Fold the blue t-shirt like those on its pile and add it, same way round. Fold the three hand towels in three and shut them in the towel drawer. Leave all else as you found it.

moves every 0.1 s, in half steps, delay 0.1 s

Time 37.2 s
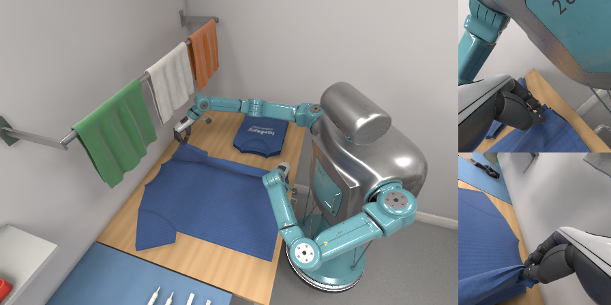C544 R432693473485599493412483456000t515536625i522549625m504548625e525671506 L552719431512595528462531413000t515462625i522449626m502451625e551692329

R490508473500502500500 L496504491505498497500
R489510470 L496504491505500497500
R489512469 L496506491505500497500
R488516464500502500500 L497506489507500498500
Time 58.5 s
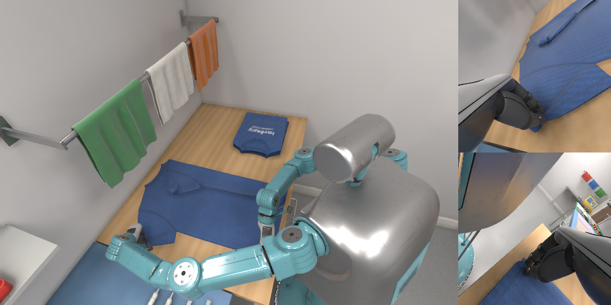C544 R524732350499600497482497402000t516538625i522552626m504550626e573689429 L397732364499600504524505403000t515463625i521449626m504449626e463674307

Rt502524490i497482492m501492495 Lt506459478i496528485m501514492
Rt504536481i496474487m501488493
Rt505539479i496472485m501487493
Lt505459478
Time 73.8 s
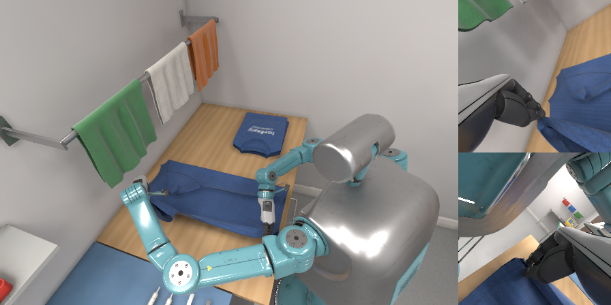C544 R526721364496596471488471405000t515536625i521551626m504551627e585688443 L408689395491598519542521412000t512452622i521457623m503448627e462662307

R504498508494502501500 L519486547504496501500
R502498507494502501500 L519488547503496502500e496492525
R502500507494502501500 L518492549503496502500e497494528
R503500510494502501500 L517496548503496502500e498496526
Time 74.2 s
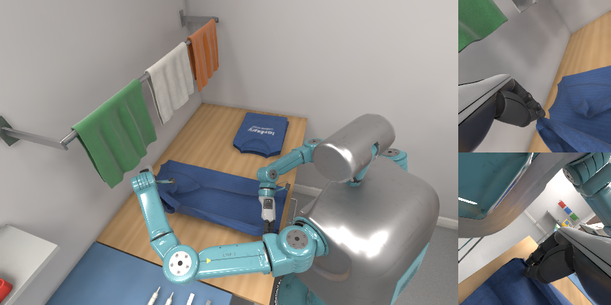C544 R527721366495594467487467407000t515536625i521551626m504551627e587690445 L412686406489597521545524414000t512452622i521457623m503448627e461661313

R503500510494500501500 L518504546
R502502507494500501500t505540479 L518506549
R502504507493502500500 L518512549500498500500
R504504508493502500500 L518516549
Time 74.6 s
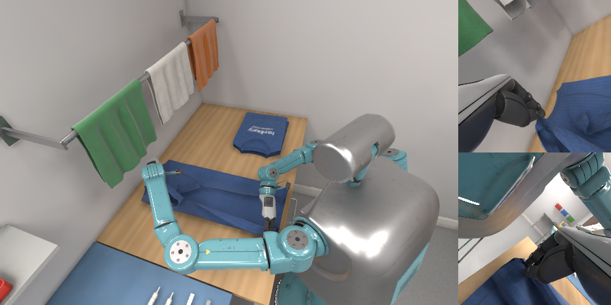C544 R527721367494593464486463408000t515536625i521551626m504551627e589692445 L416687415489597521546524414000t512452622i521457623m503448627e461661318

R504504508494502501500 L518520549500498500500
R501504508494502501500 L517524550
R501504508494502501500 L518526549
R504504508494500501500 L517526548502498501500
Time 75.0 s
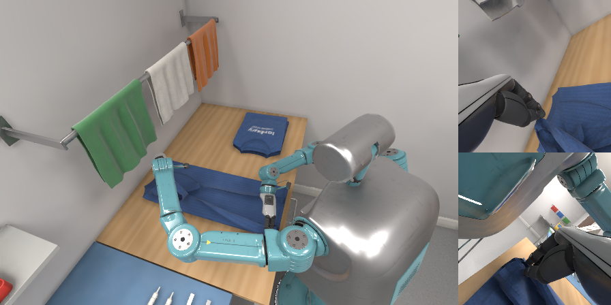C544 R528722369493591459485458410000t515536625i521551626m504551627e593695446 L420692427489597521547524415000t512452622i521457623m503448627e461663329

R505504506494500501500 L516528545
R502506507494502501500 L517528543500498500500
R502506507494502501500 L514528541
R502506507494502501500 L512528537
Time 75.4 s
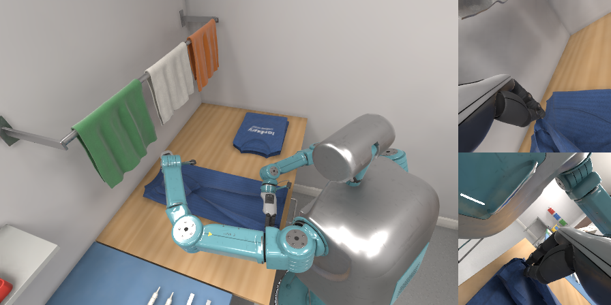C544 R528723370492589456485455412000t515536625i521551626m504551627e595697446 L423698435488597521548524416000t512452622i521457623m503448627e462664335

R502504507494500501500 L512530534
R501506506494500501500 L512530531498498499500
R502506504 L512532531
R502506504497500500500 L511532528e510504530
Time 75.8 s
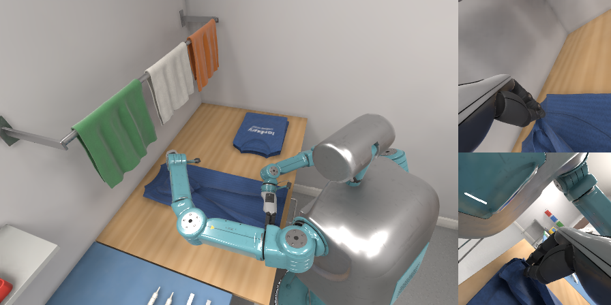C544 R529724372492587452484451414000t515537625i521551626m504551627e597699446 L426704443489597520549523416000t512452622i521457623m503448627e464667342

R502508504494500501500 L509534524498500499500
R502508504494500501500 L508532523
R501508506496500502500 L507536520
R501506506496500502500 L505532516497500500500
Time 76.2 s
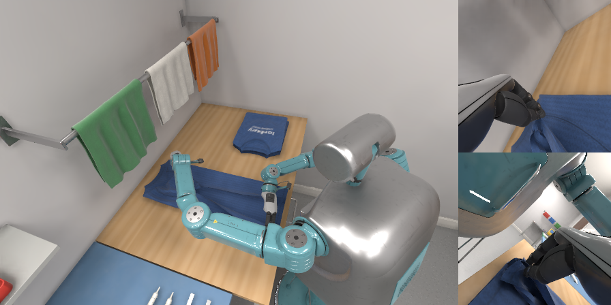C544 R529726373491586449485448416000t515537625i521551626m504551627e599702445 L428712449489598519549522416000t512452622i521457623m503448627e467670350

R502506504496500499500 L504530511
R502508501496500499500 L504528511
R500508503497500500500 L503528510
R500508503497500500500 L504528508
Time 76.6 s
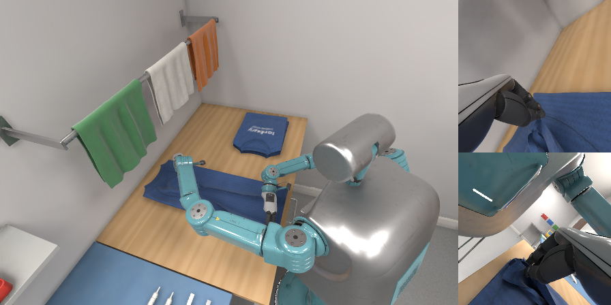C544 R529727373491584447485446417000t515537625i521551626m504551627e600703445 L429719451489598518549521415000t512452622i521457623m503448627e470672353

R502508504497500500500 L501526506
R502506501497500500500 L501524506
R502506501497500500500 L502522504
R502506501497500500500 L502522501
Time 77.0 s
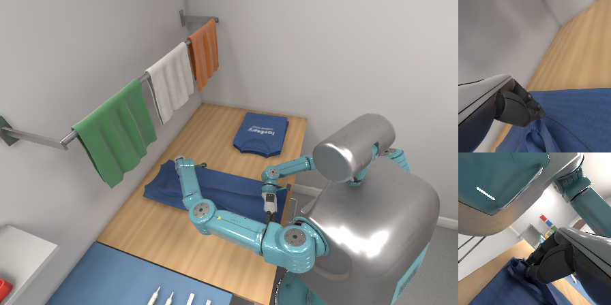C544 R530729374490583445485444418000t515537625i521551626m504551627e601705444 L430724452489598518549521415000t512452622i521457623m503448627e471675355

R500506503497500500500 L500518503
R499506502497500500500 L500516503
L502510501
R500502500
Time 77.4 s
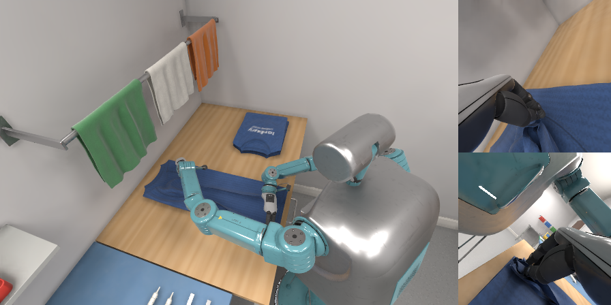C544 R530730374490582443485443419000t515537625i521551626m504551627e601706443 L430728453489598518549521415000t512452622i521457623m503448627e472677356

hold
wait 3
R501500498503500500500t505536482i498477488m501487491 Lt507473485i497516491m502514492
R501500498508502499500t502518492i499493495m500499496 Lt505493496i500498500m501500497
R500500500511502498500t500496498i500511499m499512498 Lt503518502i501479503m500486498
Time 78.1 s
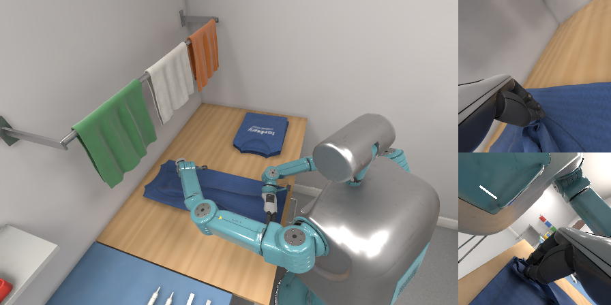C544 R530730374490584446485445418000t515537624i521552626m506553627e601705444 L430728452489598518549521415000t511451622i521456623m505449626e472677356

R500498500510502497500t500487500i500518501m498512498 Lt504523502i500473502m499480499
R500498497510502497500t500483501i501517500m499516499 Lt504526504i500477502m500483501
R500498497511502498500t500488501i500510500m500510500 Lt501516501i499487500m500491500
R500498500513502500500i500502499m500505500
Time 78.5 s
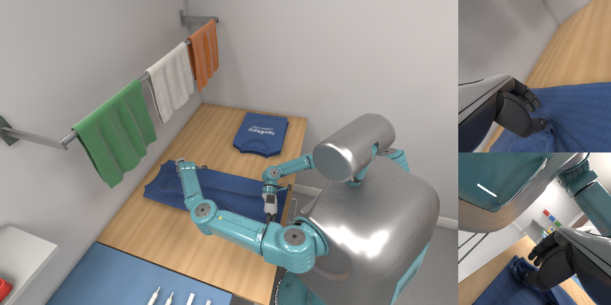C544 R530730374491588453483452414029t515526624i521570626m504569625e600702446 L430728452489598518549521415031t515475625i521430626m504429626e472677356

R500500500514502498500m500500501e490476513 Lt500503500
R501500498515502496500 Li500499500
R501500498515502496500t500498501
R501500498515502496500t500498501
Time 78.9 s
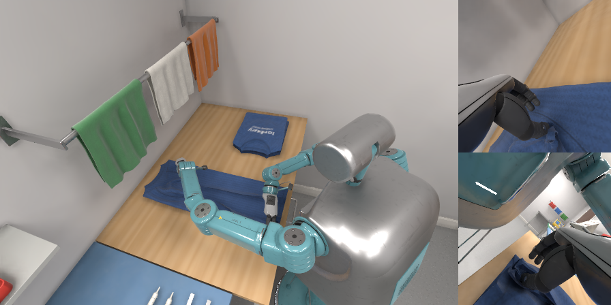C544 R530730374492593463480462409030t515524624i521570625m504569626e598697448 L430728452489598518549521415035t515478624i521429625m504428625e472677356

R501500498515502496500
R501498498515504496500
R503498500515504496500
R505500504515504496500 L502500504503500500500
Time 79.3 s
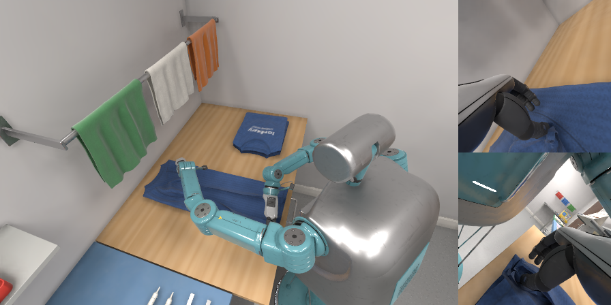C544 R530730374494596474477474406031t515523625i521570625m504569626e595692449 L430728452489598518549521415035t515478625i521428625m504428625e472677356

R507502508515504496500t500501500 L504500505
R507504510515504496500 L507500508502500501500
R508504513515504496500t500502500 L508500509503500502500
R511502516515504496500 L507502510503500502500
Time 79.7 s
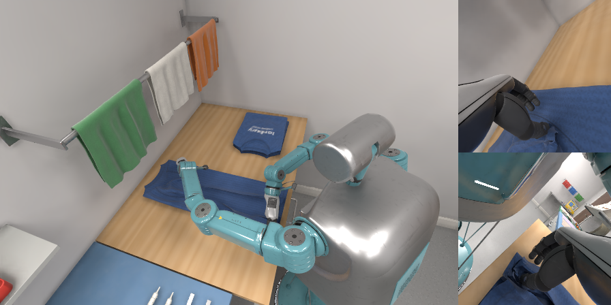C544 R532730377496599486474485405030t515524625i521570625m504569626e594687451 L431727454489597520549523416035t515478625i521428625m504428625e472677356

R510500517512504497500e499474512 L506502509503500502500
R510500520507502498500 L507500510505500504500
R512500524504502498500t501500499 L506500512506502502500
R514500528 L506498515508500503500
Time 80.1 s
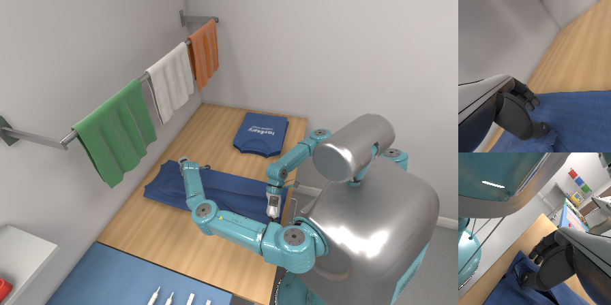C544 R534731381498600492472492404029t515525625i521570625m504569626e594684453 L432728456487596523548526416035t515478625i521428625m504428625e472678357

R512500531 L508498516506500505500
R513500532501502498500t500498500 L509498514506500505500
R515500534 L509498514506500502500
R512500534503502500500 L508498513506500502500
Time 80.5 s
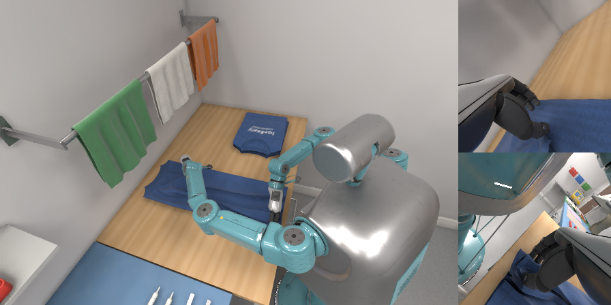C544 R537731388498600493470493405029t515525624i521570625m504569626e601683457 L434727460484595528547532418035t515478625i521428625m504428625e473679358

R512500534 L507498510506500505500
R512500531503502500500t500499501 L505498506506500505500
R510500530 L506496502505500504500
R507496530500506500500 L505492496e493494490
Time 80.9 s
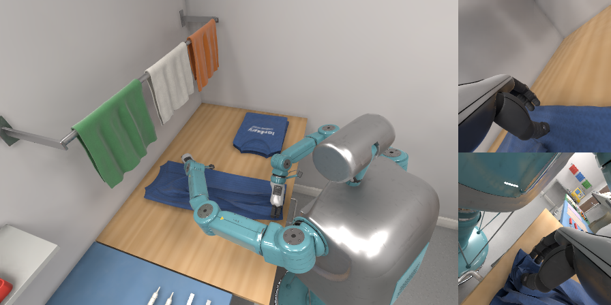C544 R540731394498600495469495405030t515524624i521570625m504569626e604683459 L435727462482593532546537419035t515478625i521428625m504428625e474680358

R503492530497510500500 L506488492
R500484527496510502500 L507480488498500499500
R497476528496508502500 L506476482
R493470530496508502500 L507470478498500499500
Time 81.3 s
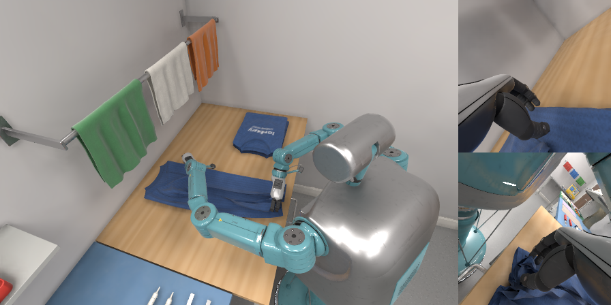C544 R540727402497600493463492408031t515524625i521570625m504569626e611681461 L437723459482593532546537419035t515478625i521428625m504428625e471679353

R491468528497510500500t500501500 L508466473
R490466527497510500500e508478509 L507464470498500499500
R488464526497508500500 L507462470
R486464525496508502500 L507462470
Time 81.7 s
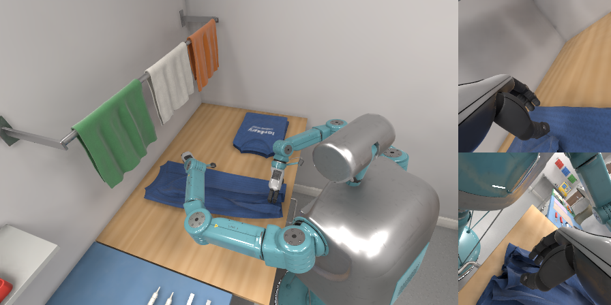C544 R538721407495599491457490410030t515524625i521570625m504569626e613678463 L438716454482593531547536419035t515478625i521428625m504428625e468677348

R488464523496508502500 L507464470498500499500
R489466522497506500500 L507466470
R487468520499506502500 L506466472
R487470518499506502500 L505468474498500499500
